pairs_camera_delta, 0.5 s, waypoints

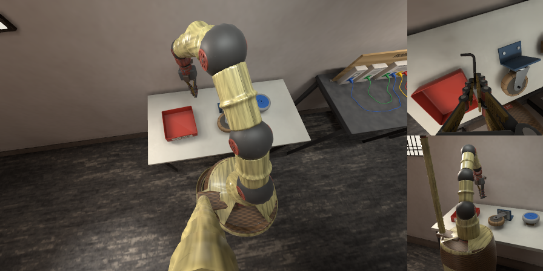R -58 -273 877, 19 49 85, 97 2 -23, 6. Camera 1724, 0 -36 -93

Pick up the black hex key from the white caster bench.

position x=+105 y=+88 z=-50 rotation rx=-12.5 ry=+25.8 rz=-27.8 grip=-6
